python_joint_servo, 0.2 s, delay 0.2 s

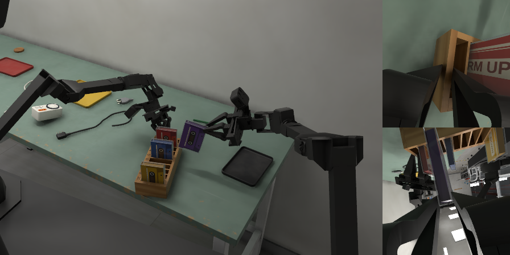R joints 29 35 80 81 64 -114, 466 -41 977, -13 94 -31, -99 -16 -6, 16. L joints 25 55 48 34 81 121, 523 126 850, -26 -48 -84, -93 -11 36, 13. Camera -352 -336 1603, 75 32 -58, 40 -92 2
right.servo_j([0.501, 0.619, 1.395, 1.417, 1.116, -1.982])
right.gripper.move(0.016)
left.servo_j([0.444, 0.954, 0.833, 0.588, 1.421, 2.108])
left.gripper.move(0.013)

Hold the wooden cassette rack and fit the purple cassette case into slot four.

right.servo_j([0.544, 0.713, 1.236, 1.391, 1.125, -1.904])
right.gripper.move(0.006)
left.gripper.move(0.003)
